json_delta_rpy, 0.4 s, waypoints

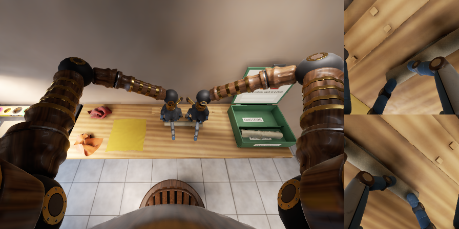R 604 -171 52, 9 1 -100, -11 -99 -2, 39, tips 0 -29 178, 146 0 158, 0 30 179, -146 0 157. L 609 5 52, 10 0 -100, 11 -99 1, 40, tips 0 30 179, 143 0 160, 0 -30 178, -145 0 159. Base. Head 0 56. Camera 109 -1 873, 55 0 -83, 0 -100 0

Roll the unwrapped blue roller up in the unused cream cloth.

{"right": {"position": {"x": -1.9, "y": 0.7, "z": -2.7}, "rotation": {"roll": -0.4, "pitch": 0.2, "yaw": -0.1}, "grip": 0.23, "thumb": {"thumb_x": 0.0, "thumb_y": -5.9, "thumb_z": 2.1}, "index": {"index_x": 0.3, "index_y": 0.0, "index_z": -0.2}, "middle": {"middle_x": 0.0, "middle_y": 0.1, "middle_z": 0.0}, "ring": {"ring_x": 0.4, "ring_y": 0.1, "ring_z": 0.2}}, "left": {"position": {"x": -12.5, "y": 0.8, "z": 8.6}, "rotation": {"roll": 0.4, "pitch": 0.3, "yaw": 0.1}, "thumb": {"thumb_x": 0.0, "thumb_y": -0.5, "thumb_z": -0.2}, "index": {"index_x": 4.0, "index_y": 0.0, "index_z": -3.9}, "middle": {"middle_x": 0.0, "middle_y": 0.9, "middle_z": 0.0}, "ring": {"ring_x": -2.2, "ring_y": 0.0, "ring_z": -1.3}}, "base": {"forward": -0.1, "left": 0.2, "turn_left": 0.0}}
